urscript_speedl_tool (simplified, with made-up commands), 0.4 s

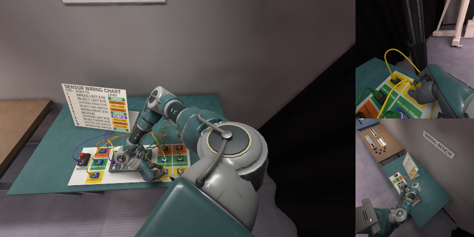R -82 696 142, 67 70 24, 32 2 -95, 1, tips 14 36 124, 16 58 125, 6 45 62, -10 43 56, -22 42 51. Base. Head -53 55. Camera 751, 0 82 57, 100 0 0

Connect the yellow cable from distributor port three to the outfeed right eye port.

speedl(in_tool([0.005, 0.000, -0.005, 0.00, 0.00, 0.00]), a=5)
rq_move(254)
set_thumb([0.000, 0.000, 0.000])
set_index([0.000, 0.000, 0.000])
set_middle([0.000, 0.000, 0.000])
set_ring([0.000, 0.000, 0.000])
set_little([0.000, 0.000, 0.000])
set_base([0.000, 0.000, 0.000])
set_head([0.00, 0.00])
